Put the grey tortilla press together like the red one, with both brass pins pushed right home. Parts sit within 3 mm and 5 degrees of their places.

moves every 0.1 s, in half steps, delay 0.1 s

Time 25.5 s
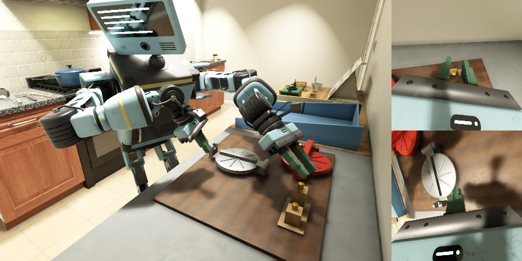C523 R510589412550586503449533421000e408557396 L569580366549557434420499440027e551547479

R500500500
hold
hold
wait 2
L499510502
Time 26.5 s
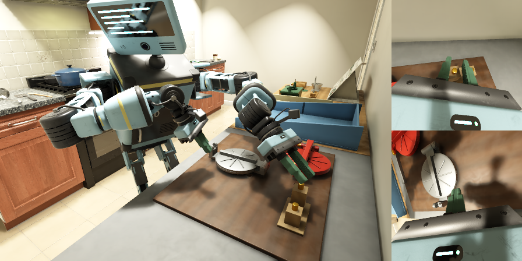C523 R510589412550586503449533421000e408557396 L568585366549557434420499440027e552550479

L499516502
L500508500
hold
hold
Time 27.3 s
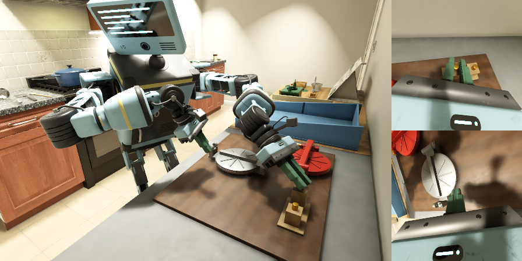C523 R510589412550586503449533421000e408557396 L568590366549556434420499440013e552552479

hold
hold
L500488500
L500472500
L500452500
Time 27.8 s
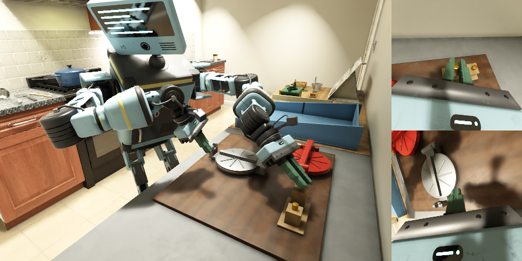C523 R510589412550586503449533421000e408557396 L568588366549556434420499440012e552551479

L500438500
L501428498
L500432503500498503500
L502458521496490519500
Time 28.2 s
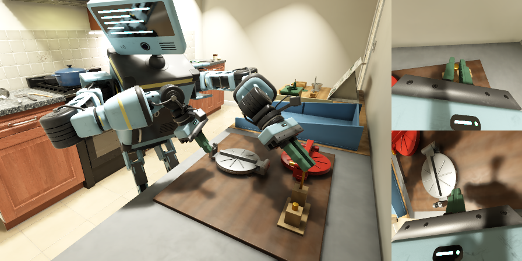C523 R510589412550586503449533421000e408557396 L568574366549557434420499439012e551545479

L507486545490482537500
L510514564485476554500
L510532577484472565500
L508540583486468572500
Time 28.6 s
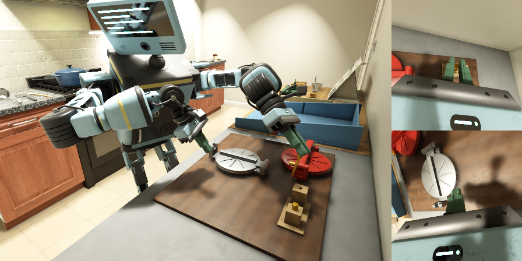C523 R510589412551586503449533421000e408557396 L569572377540565435435470430012e560543487

R504500498 L508538583488466570500
R520502493 L507538585492462571500
R544506485 L507540585496460572500
R579514474500502500500 L508540583500460570500
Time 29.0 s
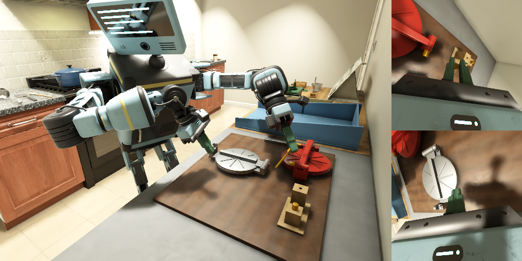C523 R513589411551586503449533421000e409558396 L570580396519575437481440423012e575550504

R606518464501502498500 L508538583503460567500
R614520460 L508536583506458566500e531524575
R610520462 L508536583511458566500
R595524469500502500500 L507536585515458564500
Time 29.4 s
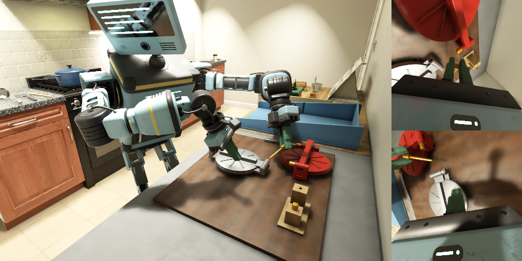C523 R535593403551586504448534421000e428559401 L572588414498581441536446424012e583557520

R575532479 L507536585519456562500
R547540490 L505534581522458561500
R523544499e522514514 L504534572520462557500
R509536502 L500536547515472541500
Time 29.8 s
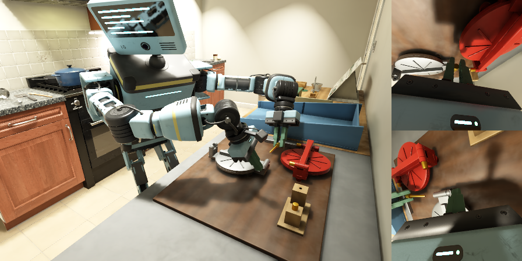C523 R549601400550586504448534422000e445561410 L573596432477583449576483438012e586562535

R505524504 L496538522509482524500
R502512501 L493534502
L495524494
L496512495
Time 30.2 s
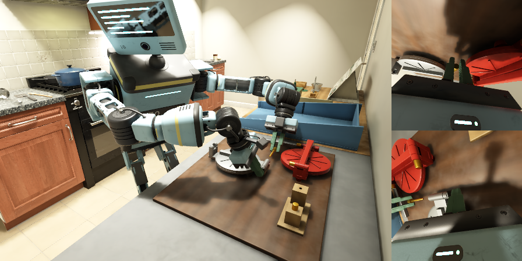C523 R550605401551586503448533422000e446563411 L572604436469581450585499447012e587565541

L498504499500500500500
hold
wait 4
R499496502500498500500 L500500497501500498500
R497494500 L496500495503500500500
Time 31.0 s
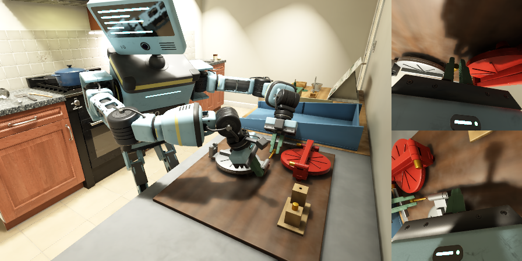C523 R550605401551586503448533422000e446563411 L572605436469581450585499447012e586566541

R498494499 L493500492506502499500
R500498500 L493502490507502498500
R502500501 L491502488
R502500504 L491500486
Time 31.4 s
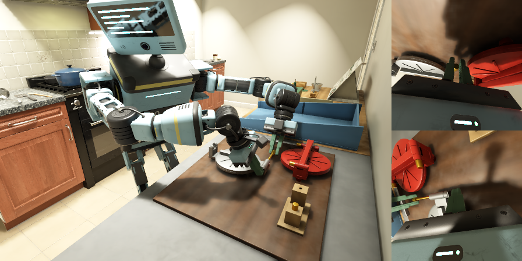C523 R549604401551586503448533421000e446563410 L571605434470583454584501446012e586566537

R502500504 L489500484
L489500484
R502500501 L489500482
L487500478
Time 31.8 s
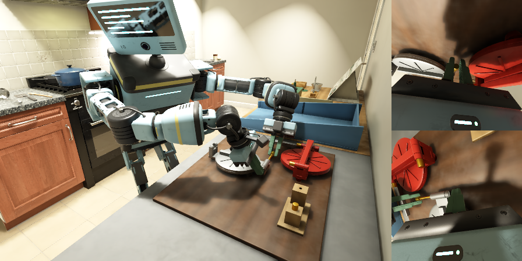C523 R550604401551586503449533421000e446563411 L569605432470584454584501446012e586566534

L485500476
L486500479
L486500479
L487500478
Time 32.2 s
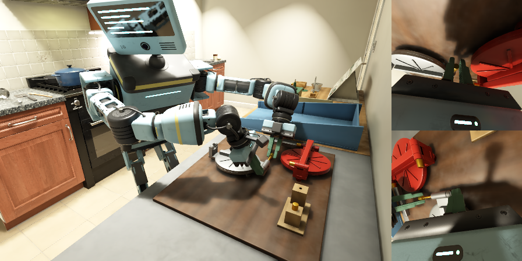C523 R550604401550586503448533421000e446563411 L567605428470584455584501446012e585566530

L487500478
L484500478
L484500478
L487500478e496494482
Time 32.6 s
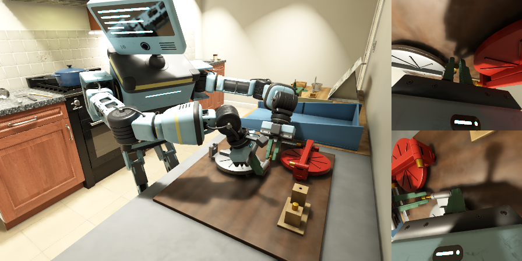C523 R550604401550586503448533421000e446563411 L565605425470584455584501446012e584566527

L487500478
L487500478
L485500476
L487498478
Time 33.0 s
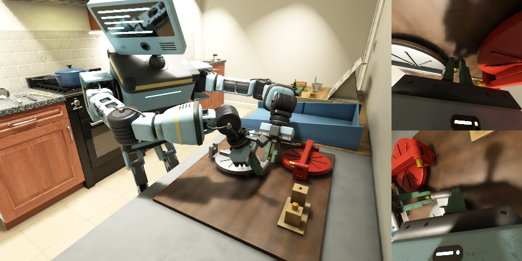C523 R550604401550586503448533421000e446563411 L563605421470584455584501446012e583565523

L491498486
R504500505500498500500 L493498490
hold
hold
